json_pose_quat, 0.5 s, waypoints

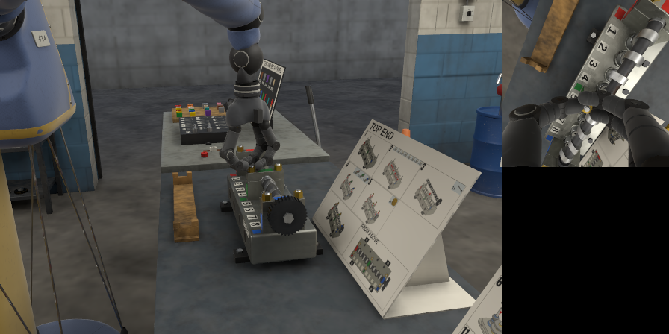R 670 -296 163, 1 0 -100, 87 49 1, 0, tips 0 -14 159, 15 -2 155, -15 18 161. Base. Camera 561 -1335 513, 10 94 -31, 99 -11 -2
{"arm": {"position": [0.670, -0.296, 0.163], "rotation": [0.002, 0.505, 0.863, 0.003], "gripper": 0.000, "thumb": [0.000, -0.014, 0.159], "index": [0.015, -0.002, 0.155], "middle": [-0.015, 0.018, 0.161]}, "base": [0.000, 0.000, 0.000]}

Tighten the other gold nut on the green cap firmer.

{"arm": {"position": [0.672, -0.295, 0.165], "rotation": [0.002, 0.513, 0.858, 0.003], "gripper": 0.003, "thumb": [0.000, -0.016, 0.159], "index": [0.015, 0.001, 0.156], "middle": [-0.015, 0.020, 0.161]}}
